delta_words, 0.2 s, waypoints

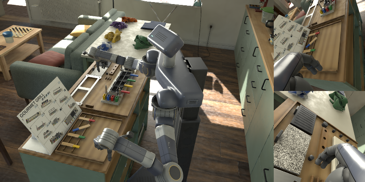R -268 1043 1789, 1 100 1, 43 -2 91, 49, tips 15 15 124, 24 79 125, 6 79 126, -10 40 66, -21 40 59. L -116 923 798, 1 100 0, 35 0 -94, 66, tips 15 -6 125, 24 -88 126, 6 -87 125, -10 -40 66, -21 -39 59. Base. Camera 1154, 2 58 82, 100 -3 0

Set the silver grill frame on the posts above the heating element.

R right 1 away 1 tipaway 0 close 1t500500500i500500500r500500500l501500499 L right 1 away 1 tipaway 0t500501500i500500500m500501500r500500500l500500500 B511542551
